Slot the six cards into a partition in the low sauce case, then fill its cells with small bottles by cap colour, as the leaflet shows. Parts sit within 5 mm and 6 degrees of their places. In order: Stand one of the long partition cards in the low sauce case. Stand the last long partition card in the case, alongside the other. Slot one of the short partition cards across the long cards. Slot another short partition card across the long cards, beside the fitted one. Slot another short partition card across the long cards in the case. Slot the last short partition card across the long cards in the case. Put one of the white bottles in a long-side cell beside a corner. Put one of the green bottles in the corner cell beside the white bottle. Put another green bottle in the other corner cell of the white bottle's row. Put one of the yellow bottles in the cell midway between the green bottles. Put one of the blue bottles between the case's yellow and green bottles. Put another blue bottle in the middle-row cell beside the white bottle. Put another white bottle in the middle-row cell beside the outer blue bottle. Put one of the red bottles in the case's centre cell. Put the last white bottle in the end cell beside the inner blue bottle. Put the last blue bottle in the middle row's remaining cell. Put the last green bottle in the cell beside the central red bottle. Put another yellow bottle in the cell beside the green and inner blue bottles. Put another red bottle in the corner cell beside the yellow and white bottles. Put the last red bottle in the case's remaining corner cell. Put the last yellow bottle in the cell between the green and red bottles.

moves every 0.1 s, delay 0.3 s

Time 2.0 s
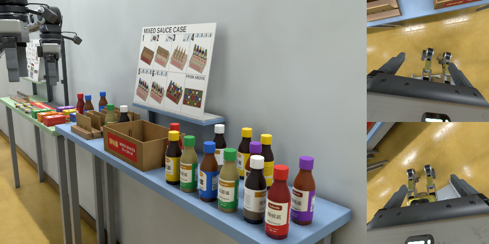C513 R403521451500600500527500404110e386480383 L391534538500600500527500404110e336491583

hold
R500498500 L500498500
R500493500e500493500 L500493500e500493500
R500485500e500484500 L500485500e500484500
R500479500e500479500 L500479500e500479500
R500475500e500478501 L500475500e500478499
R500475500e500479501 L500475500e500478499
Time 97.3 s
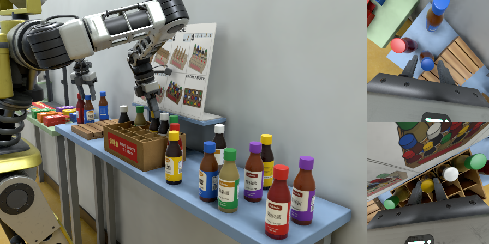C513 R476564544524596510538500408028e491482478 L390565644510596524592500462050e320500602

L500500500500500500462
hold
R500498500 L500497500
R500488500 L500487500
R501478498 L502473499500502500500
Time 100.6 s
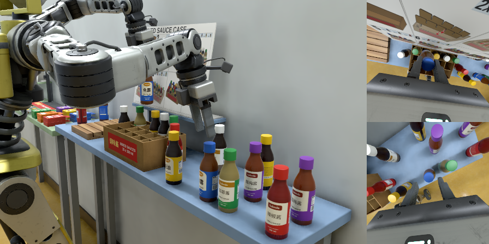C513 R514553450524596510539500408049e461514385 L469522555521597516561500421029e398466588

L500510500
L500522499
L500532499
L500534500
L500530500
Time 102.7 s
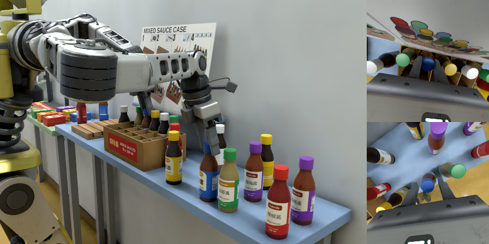C513 R517565450524597510539500408049e462512385 L469564555521596516561500421029e406485590

R500500501500500500460
R500500500500500500468
hold
R500498500 L500499500
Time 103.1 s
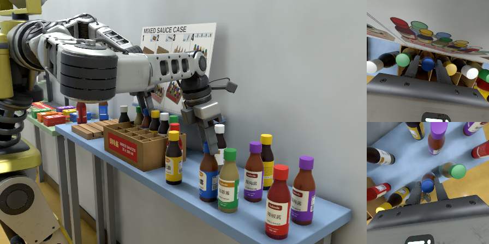C513 R517565450524597510539500408029e462512386 L469564555521596516561500421042e406485590

R500487500 L500490500
R499473501 L499481500
R498459503 L495476503
R497450505 L489476507
R495447509 L479480513
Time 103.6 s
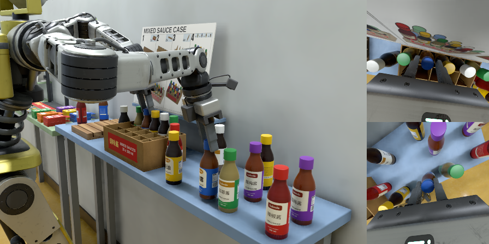C513 R517562450524597510538500408029e462512386 L469561555521596516561500421042e406484590

R492448514 L469485519500500500508
R488452521 L463490523e462490520
R485456528 L461495525
R481464534 L463501523
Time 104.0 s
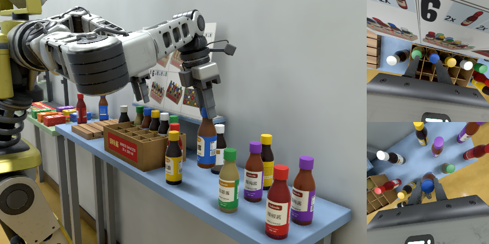C513 R515541453524597510539500408029e466509387 L462552559521596516561500421042e399479594

R477473539 L467506521
R475482543 L477509515500500501500
R474489545e520466531 L487510508
R474496546e518466534 L495507503
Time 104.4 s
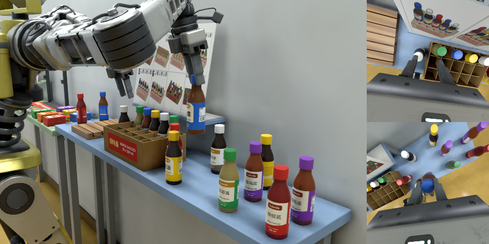C513 R508523466524597510538500408029e475499395 L446550569521596516561500421050e382477603

R474500546e516468538
R473502546
R473502546 L500500500
R473503547
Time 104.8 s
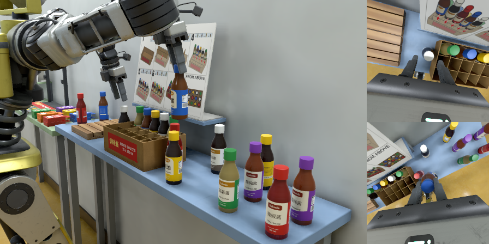C513 R497520486524597510538500408029e485485408 L441553573521597516561500421050e375479606

R474503547e505476552
R474503546
R475502544 L500500500
R480502535
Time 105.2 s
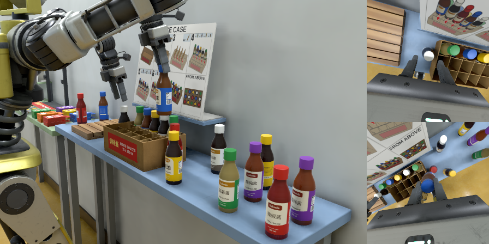C513 R485521506524597510539500408029e491473428 L441553573521597516561500421050e375479606

R487501524
R494500512
hold
hold
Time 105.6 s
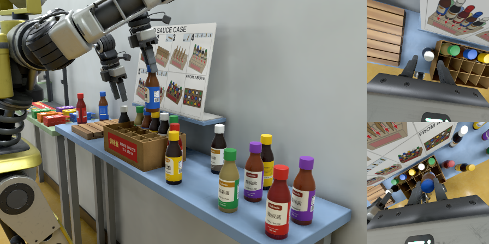C513 R475523523524597510539500408029e491466450 L441554573521597516561500421050e375479606

hold
hold
R500510500
R499522500e503505503
R499531500e504509505
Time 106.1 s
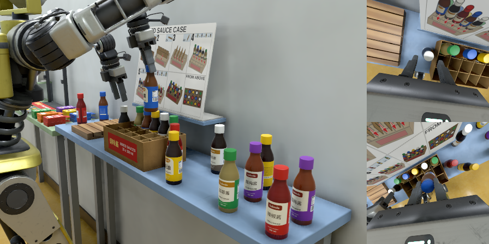C513 R475523525524597510539500408029e490466453 L441553573521597516561500421050e375479606

R499534500e505511506
R500531500
R500524500
R500520500
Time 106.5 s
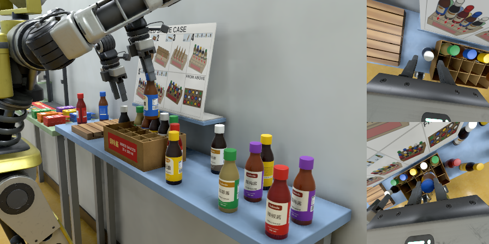C513 R475531525524596511539500408029e492468455 L441554573521597516561500421050e375479606

R500519499
R499520500
R499523499 L500501500
R500525500 L502508500
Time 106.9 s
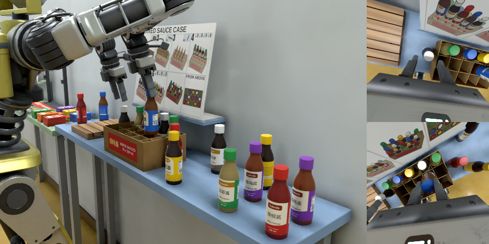C513 R475543525524596510539500408029e494473457 L441553573521597516561500421050e375479606

R500526500 L504516500
R500524500 L505519501
R500520499 L504519502
R500514500e500505505 L504517503e506506500
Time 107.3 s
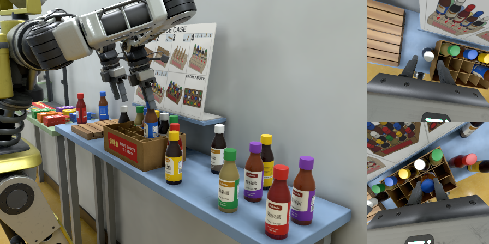C513 R475554525524596510539500408029e495478460 L441555573521597516561500421050e376480606

R500509500 L503514502
L501508501
hold
R499499500
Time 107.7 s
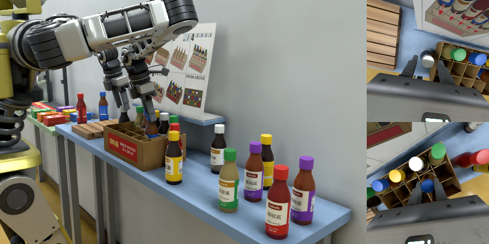C513 R475563525524597510538500408029e496483462 L443563574520597516561500421050e379484606

hold
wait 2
R500500500500500500513 L500500500500500500460
L500500500500500500460
L500500500500500500462
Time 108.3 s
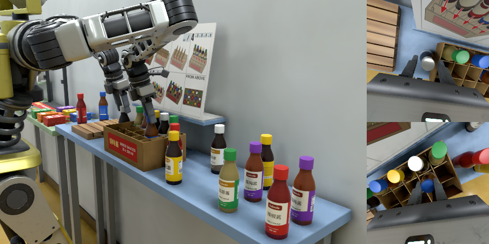C513 R475564525524597510539500408029e496483463 L444565574521597516561500421050e380485606

hold
R500494500 L500492500
R500483500 L500479500
R502475495500502500500 L501464500
